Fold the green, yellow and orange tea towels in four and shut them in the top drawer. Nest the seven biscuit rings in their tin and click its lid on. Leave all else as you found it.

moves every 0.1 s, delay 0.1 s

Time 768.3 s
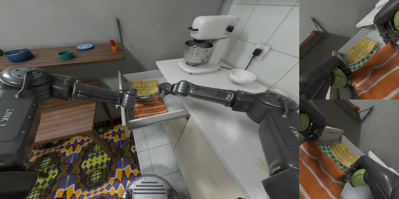C545 R518618377487596524454473585000t515538625i522551626m502552626r487546622l472549610e596564300 L476618365497596528510528404000t514459624i520447626m505448625r488453622l472451609e414544306 E500545

B505502500
B506501500
B506501500
B505501500
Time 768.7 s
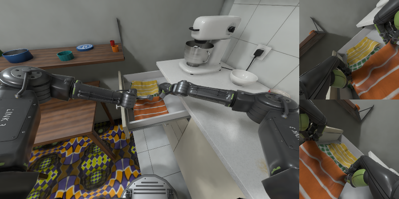C545 R518618377487596524454473585000t515538625i522551626m502552626r487546622l472549610e597564299 L476618366497596528510528404000t514459624i520447626m505448625r488453622l472451609e415544305 E500545

B505502500
B505502500
B504501500
B504501500
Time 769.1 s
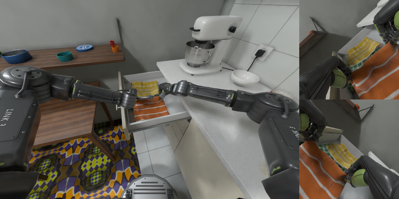C545 R518618377487596524454473585000t515538625i522551626m502552626r487546622l472549610e597564299 L476618365497596528510528404000t514459624i520447626m505448625r488453622l472451609e414544305 E500545

B504501500
B504501500
B503501500
B503501500
